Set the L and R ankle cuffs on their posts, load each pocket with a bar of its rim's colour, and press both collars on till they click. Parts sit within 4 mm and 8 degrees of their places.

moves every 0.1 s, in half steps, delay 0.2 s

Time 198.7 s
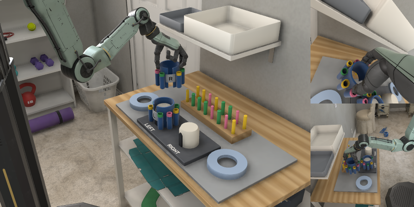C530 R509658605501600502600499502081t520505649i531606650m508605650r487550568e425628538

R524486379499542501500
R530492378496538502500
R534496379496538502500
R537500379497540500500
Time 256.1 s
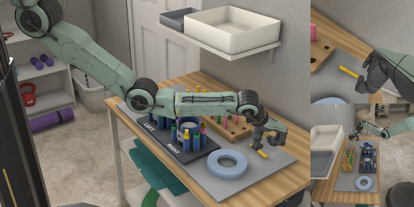C530 R595699506500600500591500542016t522531629i523580631m508553590r486548580e485639504

Rt500499500
R500502500t500501499i501497499m500500499r500500499
R501516499i500499500m499500500r501500500
R501530499t500502500i500501500
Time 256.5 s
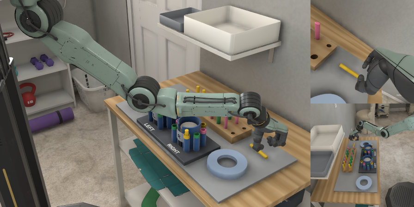C530 R595699505500600500589500545014t522532629i523579631m508553590r486548580e486638503

R500536500i500501500m500500501
R500536500i500501500
R500530500r499500500
R500520500
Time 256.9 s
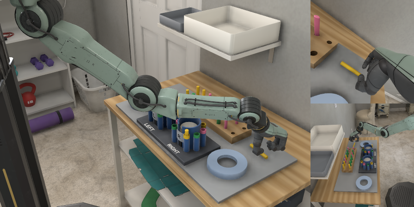C530 R595705505500600500589500545012t522534629i523578630m507553589r487548580e486637503

R500514500
R500512500
hold
hold
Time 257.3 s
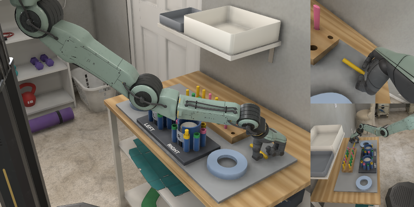C530 R595710505500600500589500545012t522534629i524579630m508553590r486548580e487636503

hold
R500500500
hold
R500502500
Rt500502500i500498500
Rt500505500i500495500
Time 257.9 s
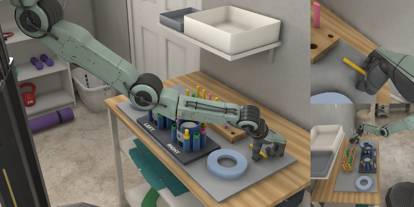C530 R595711505500600500589500545012t522534629i523579630m508553590r486548580e488635503

R500500500
Ri501495500
Ri501495500
Rt500501500i501495500
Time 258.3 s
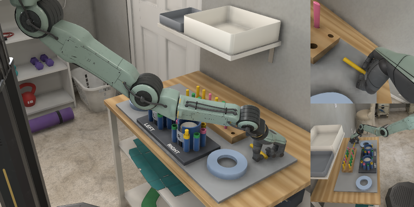C530 R595712505500600500589500545006t522538629i524575631m508553590r486548580e488635503

Rt499502500i500495500
Rt500503500i500498500
R500502500t500500499i500499499m500500499
Rt501502498i501497498m500500496r500500497
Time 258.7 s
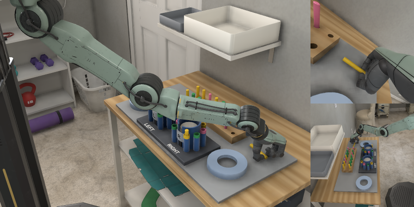C530 R595712505500600500589500545002t522539629i525570631m508553590r486548580e488635503

R500504500r500500496
Rt500504499i500496499m500500496
Rt500504499m500500496r500500497
Ri500497499m500500496r500500497
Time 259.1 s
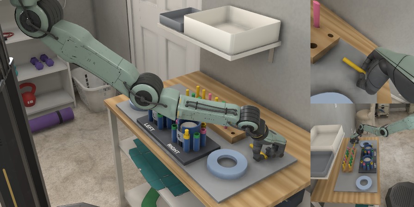C530 R595712505500600500589500545002t523540628i525569630m508553587r486548577e488635503

R500504500m500500496r500500497
Rm500500496r500501497
hold
Rm500501497r500501497
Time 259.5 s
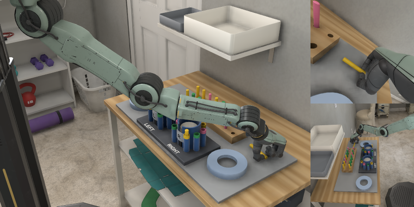C530 R595712505500600500589500545001t522540629i525568630m508553582r486548573e488635503

hold
hold
R500492500r500501499
R499484501
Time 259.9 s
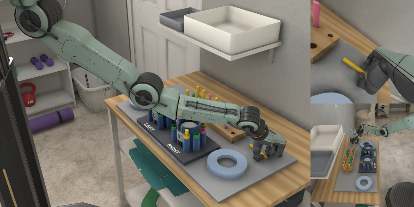C530 R595712505500600500589500545001t522540629i525568630m508554578r486550570e488634502

R497480503
R497478503
R497478506
R497478506
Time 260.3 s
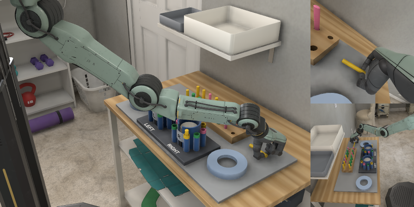C530 R595709505500600500589500545001t522540629i524568630m508554578r486550569e487637503

R496478507
R496478507
R496480510
R495482512
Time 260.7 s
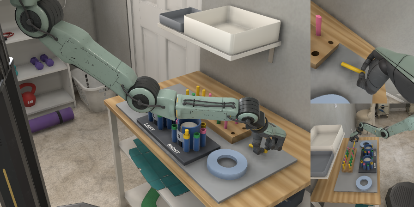C530 R594704507500600500589500545001t522541628i524568630m508554578r486551569e485639504

R495484512
R494482513
R494482513
R491486513
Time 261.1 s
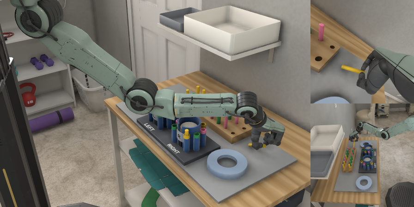C530 R593700509500600500589500545001t522541628i524568630m508554578r486551569e483641505

R492486515t500504499i501496499
R492486515
R492486515
R491488516
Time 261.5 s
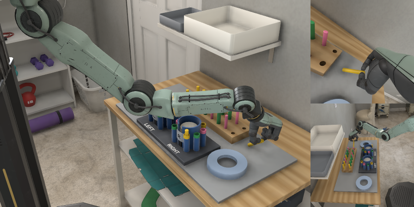C530 R592697512500600500589500545001t522541629i524568631m508554578r486551569e482643507

R494486513
R498484509
R499488504
hold
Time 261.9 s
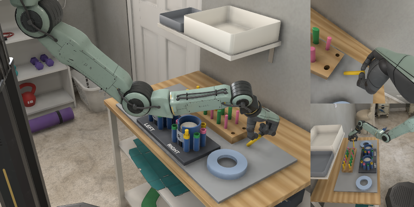C530 R590694515500600500589500545001t522541629i525568631m508554578r486551569e480645508

hold
R501498499
hold
hold
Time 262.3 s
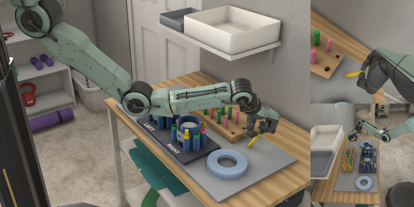C530 R590693516500600500589500545001t522541629i525568632m508554578r486551569e480645508

hold
R493496507490500493500t501504498i501495497r500501500
R487492515481500485500m500500499r500501499
R484494521476500481500
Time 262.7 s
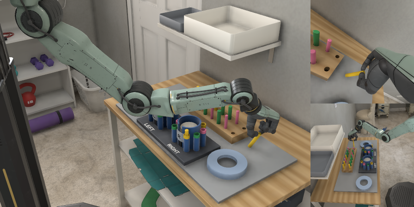C530 R590692515501600499589500545001t522541629i525568632m508554578r486551569e480645508

R484494521476500481500
R484496521476500481500
R484498518476500481500
R484500518478500483500
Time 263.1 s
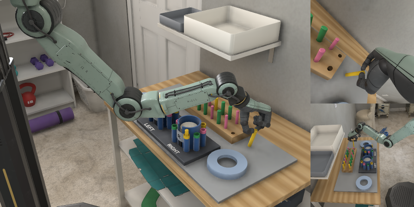C530 R587691519515597482589495545001t523541629i525568631m508554577r486551568e471654514

R487498518479500484500
R492500512488500489500
hold
hold
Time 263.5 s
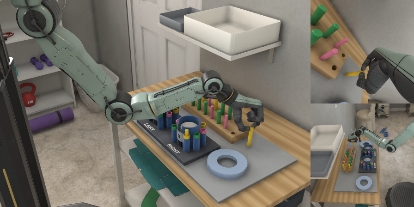C530 R585690522527590467588491546001t523541629i525568631m508554577r486551568e462660520

R500498500
hold
hold
hold
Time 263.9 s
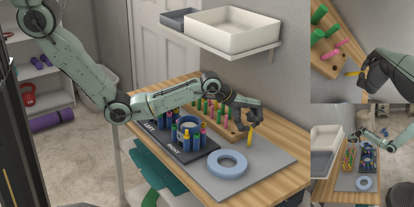C530 R585691522527590466588490546001t523541629i525568631m508554577r486551568e461661520

R500494500e500494500
R500482500e500482500
R500470500e500470500
R499460499e500462500
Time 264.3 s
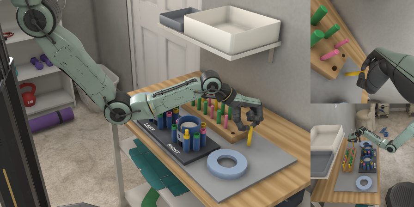C530 R585690522527590466588490546001t523541629i525568631m508554577r486551568e461661520

R499452499e503458500
R500448500e503458500
R500452500e503458500
R500458500e500458500
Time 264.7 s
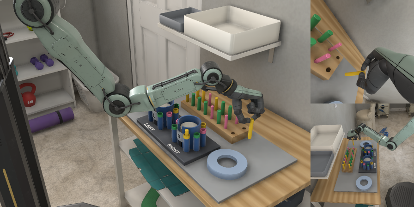C530 R584680522527590466588490546001t523541629i525568631m508554577r486551568e461653520

R500462500e500458500
R500460500e500458500
R500458500e500458500
R500458500e500458500
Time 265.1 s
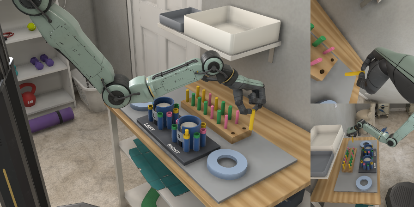C530 R585670522527590466588490546001t523541629i525568631m508554577r486551568e461643520

R500456500e500458500
R500456500e500458500
R500458500e500460500
R499460501e500460500
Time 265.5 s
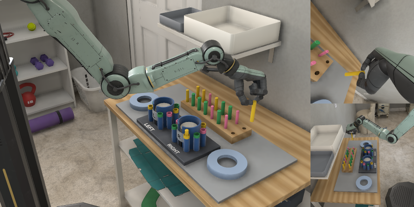C530 R585661522527590466588490546001t523541629i525568631m508554577r486551568e461634520

R499458501e500460500
R500460500e500460500
R500462500e500460500
R500466500e497460500
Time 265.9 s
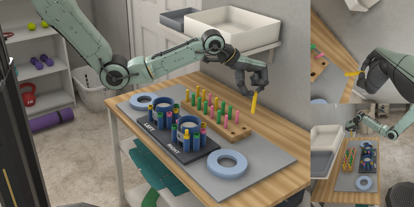C530 R585652522527590467588490546001t523541629i525568631m508554577r486551568e461625520

R500476500e497466500
R499488499e497482500
hold
R500498500
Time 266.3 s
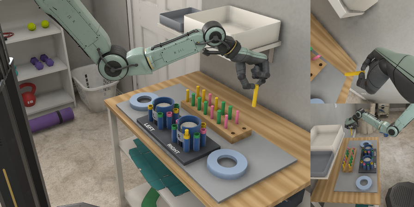C530 R585646522527590466588490546001t523541629i525568631m508554577r486551568e461616520

hold
hold
R480502507499504501500
R457508515499508501500
R437512521497512500500
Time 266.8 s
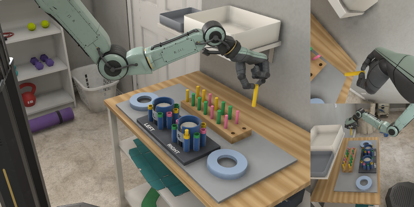C530 R584646522527590466588491546001t523541629i525568631m508554577r486551568e461616520

R426514525497514500500
R422516526499516501500
R422516526499518501500
R422518526497518500500
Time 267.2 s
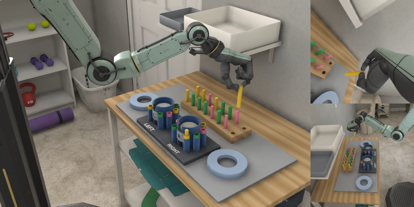C530 R570649527524590463592491538001t523541629i525568631m508554577r486551568e450622522

R422518526496516502500
R422518526497516503500
R422518526499516501500
R422522526497516500500
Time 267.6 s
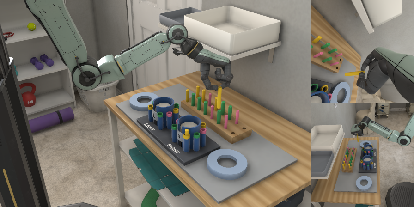C530 R552652533518589459596492526001t523541629i525568631m508554577r486551568e435627524

R425524526496516502500
R432524522496516502500
R441522520497512500500
R453520516497510500500i500494496m500500499r500500499
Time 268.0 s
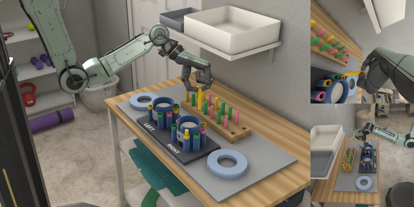C530 R535657538513588455599492514001t523541629i525568631m508554577r486551568e423630524

R465516512499508501500
R483508506499504501500
hold
R500500500
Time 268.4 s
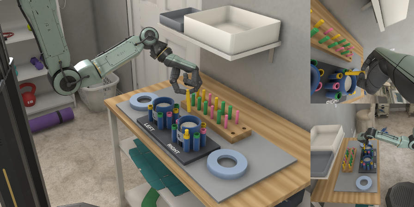C530 R525661541511587453599492507001t523540629i524568631m508554576r486551567e416631522

hold
hold
R500514497499502504500
R501528496496502507500
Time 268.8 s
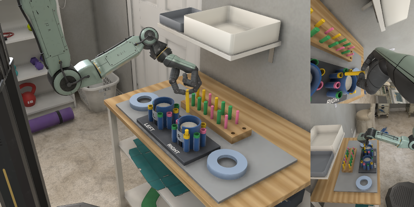C530 R525661541510587452599492507001t523540629i524568631m508554576r486551567e416631522

R503528497496500504500
R501520499
R500510500
hold
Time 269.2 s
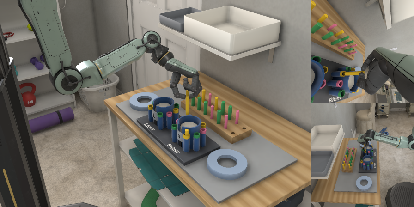C530 R526666540507586450600496506001t523540629i524568631m508554576r486551567e417630523

hold
hold
hold
R500500500
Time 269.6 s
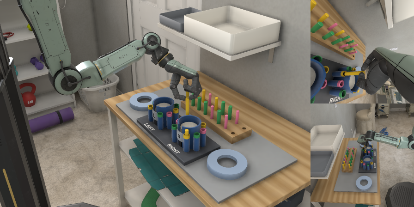C530 R525667540507586450600496506001t523540629i524568631m508554576r486551567e417630523

R500502500
R500504500501500501500
R500506500
R500508500
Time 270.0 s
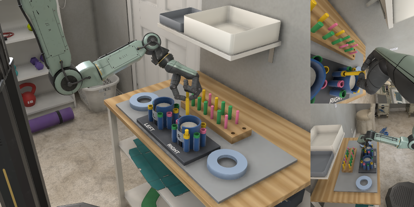C530 R525668540507587450600496506001t523540629i524568631m508554576r486551567e417630523

R500508500
R500506500
R500508500
hold
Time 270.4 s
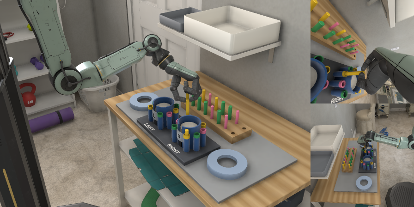C530 R526669540506587451600496506001t523540629i524568631m508554576r486551567e417630523

R500502500
hold
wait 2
R500514500
R500528500
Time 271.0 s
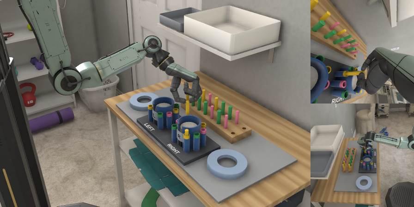C530 R526671540506587451600496506001t523540629i524568631m508554576r486551567e417630523

R500532500
R497534500
R497534500
R500532500
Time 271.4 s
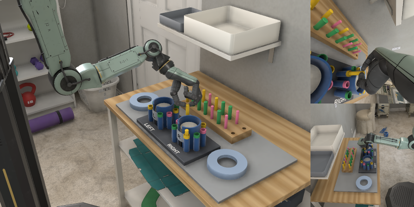C530 R526676540506587451600496506001t523540629i524568631m508554576r486551567e416631523

R500526500
R500518500
R500514500
R500512500
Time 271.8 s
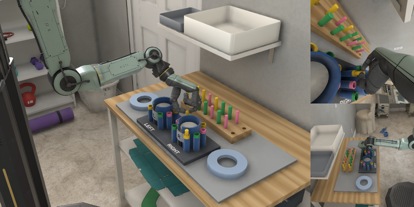C530 R526683540506587451600496506001t523540629i524568631m508554576r486551567e416631522

hold
R500502500
hold
hold
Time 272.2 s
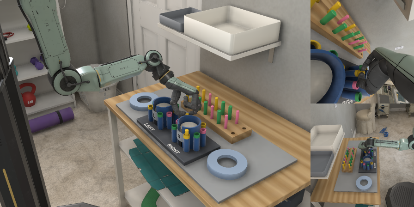C530 R526685540506587451600496506001t523540629i524568631m508554576r486551567e416631522

Rt500503499i501496498
Rt500501499i500499499
Rt500499500i500501500
hold
Rt500499500i500501500
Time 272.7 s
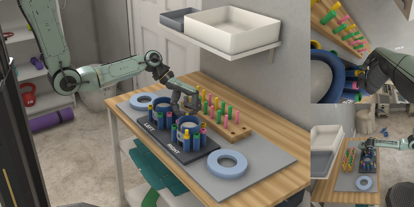C530 R526685540506587451600496506001t523540629i524568631m508554576r486551567e416631522

Rt500498500i500502500
Rt500496500i499504500m500500501r500500501
Rt500494500i499508500m500499506r500498506
Rt499497500m500498509r500497508
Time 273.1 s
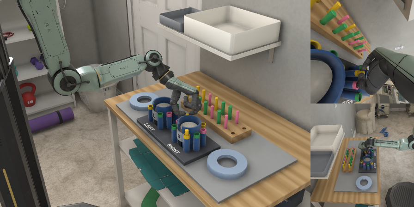C530 R526685540506587451600496506004t523538629i524570631m508554576r486551567e416631522

Rm500498509r500497508
R500496500m500500507r500499506
R500478500t500501500m500501505r500500504
R500462500503500500500
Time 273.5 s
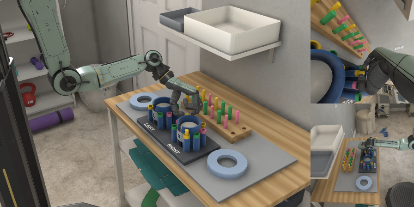C530 R526685540506587451600496506010t522535629i523577631m508552586r486548576e416631522

R513460498519494506500r500500502
R525462496535488513500
R532464494540486512500
R532466494542484511500
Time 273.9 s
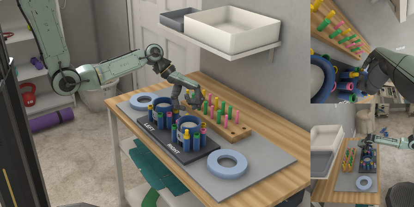C530 R527678541505591460600499509010t522536629i523577631m508553589r486548579e416631522

R529468494541484508500
R525470496540486507500
R518478498529490504500
R510490498514496502500
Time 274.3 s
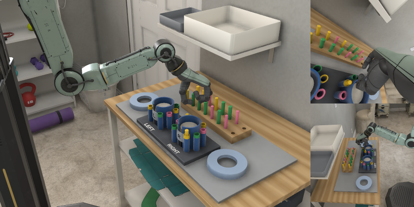C530 R534671541501600490598501521010t522536629i523577631m508553589r486548580e421630521

hold
R500500503
hold
hold
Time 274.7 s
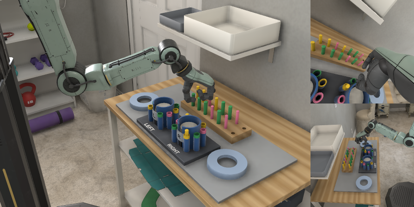C530 R536669541499600500597501525010t522536629i523577631m508553589r486548580e424630520

hold
Rt500497505i498505507
Rt500484515i496519517
Rt500470520i496536518
